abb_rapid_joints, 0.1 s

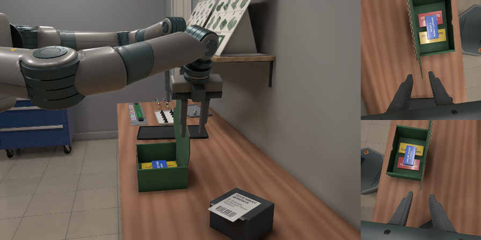R joints 84 11 -74 62 -86 90 -57, 713 27 1016, -11 31 -94, 95 32 0, 40. L joints 84 54 -74 101 -91 102 -25, 602 356 1037, 0 0 -100, -95 -32 0, 39. Torso joints 733. Base. Camera 832 -852 1298, -16 95 -27, 99 17 -1
T_ROB_R: MoveAbsJ [83.7,10.5,-73.6,62.2,-86.4,90.2,-57.5], vmax, fine, tool0;
T_ROB_R: g_MoveTo 40.0;
T_ROB_L: MoveAbsJ [84.4,54.4,-74.0,101.0,-91.1,101.6,-25.5], vmax, fine, tool0;
T_ROB_L: g_MoveTo 39.5;
Set_torso [732.9];
Set_base [0.0,0.0,0.0];

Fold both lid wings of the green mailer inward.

T_ROB_R: MoveAbsJ [82.7,10.2,-74.0,62.0,-87.1,89.2,-57.6], vmax, fine, tool0;
T_ROB_L: MoveAbsJ [83.7,54.3,-74.3,100.9,-91.6,100.9,-25.5], vmax, fine, tool0;
